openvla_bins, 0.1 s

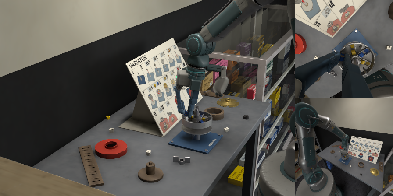R 142 51 1478, -14 92 36, 99 12 8, 12. Base. Camera 719, -1 -93 -38

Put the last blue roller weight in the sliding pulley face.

128 130 129 129 128 128 24 128 128 128
